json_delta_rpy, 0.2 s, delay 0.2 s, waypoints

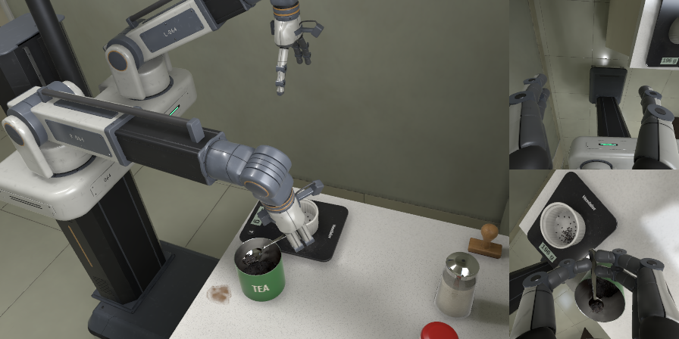R 650 -171 114, -2 33 -94, 78 -59 -23, 2, tips 0 -12 130, 12 8 131, -12 7 131. L 503 203 244, 1 0 -100, 0 -100 0, 126, tips 0 75 145, 12 -74 147, -12 -74 147. Camera 945 -734 827, -41 64 -65, 89 44 -13

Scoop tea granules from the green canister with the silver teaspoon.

{"right": {"position": {"x": 5.6, "y": 3.9, "z": 10.8}, "rotation": {"roll": -4.0, "pitch": 3.4, "yaw": -0.1}, "grip": 0.00, "thumb": {"thumb_x": 0.0, "thumb_y": 5.0, "thumb_z": -3.1}, "index": {"index_x": 0.0, "index_y": -4.1, "index_z": -2.0}, "middle": {"middle_x": 0.0, "middle_y": -1.7, "middle_z": -1.5}}, "left": {"position": {"x": 0.0, "y": 0.3, "z": 0.0}, "rotation": {"roll": -0.2, "pitch": 0.1, "yaw": 0.0}}}
